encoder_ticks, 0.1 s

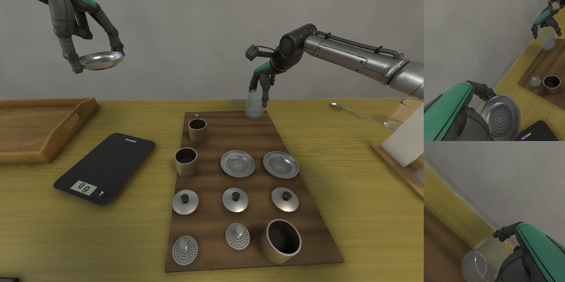R joints 115 28 -92 58 80 -58 23, 776 -166 238, 0 0 -100, 98 18 0, 96, tips 16 -8 124, 24 102 125, 6 103 125, -10 40 66, -21 39 60. L joints 129 58 -78 96 91 -82 20, 599 231 419, 0 -1 -100, -94 34 -1, 86, tips 15 3 124, 24 -97 125, 6 -97 125, -10 -43 56, -22 -41 51. Torso joints 99. Base. Head 0 24. Camera 240 0 525, 73 0 -69, 0 -100 0
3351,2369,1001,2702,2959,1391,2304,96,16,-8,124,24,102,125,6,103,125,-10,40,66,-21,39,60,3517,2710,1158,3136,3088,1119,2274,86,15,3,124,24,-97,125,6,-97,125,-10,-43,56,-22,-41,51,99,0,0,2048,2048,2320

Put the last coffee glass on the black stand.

3345,2370,1000,2704,2954,1397,2307,95,16,-8,124,24,102,126,6,103,125,-10,40,66,-21,39,60,3517,2711,1158,3137,3088,1119,2274,71,15,-13,126,23,-89,127,6,-89,125,-10,-43,56,-21,-41,52,99,0,0,2048,2048,2320
